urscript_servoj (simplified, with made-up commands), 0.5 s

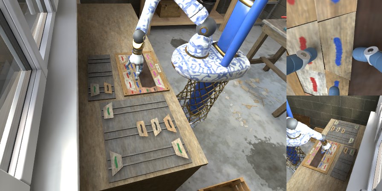R joints 45 54 47 119 -61 29 -105, 475 8 22, 9 19 -98, -85 52 2, 68, tips 0 -36 147, 32 20 147, -45 26 147. Torso joints 577. Base. Camera 703 814 781, -23 -61 -76, -96 25 10
servoj([0.7820, 0.9432, 0.8270, 2.0755, -1.0644, 0.5010, -1.8244])
rq_move(133)
set_thumb([0.000, -0.036, 0.147])
set_index([0.032, 0.020, 0.147])
set_middle([-0.045, 0.026, 0.147])
set_torso([0.577])
set_base([0.000, 0.000, 0.0000])

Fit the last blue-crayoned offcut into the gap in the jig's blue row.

servoj([0.7827, 0.9566, 0.8258, 2.0568, -1.0664, 0.4971, -1.8360])
rq_move(130)
set_index([0.035, 0.017, 0.147])
set_middle([-0.046, 0.026, 0.147])
set_base([0.000, 0.000, 0.0002])
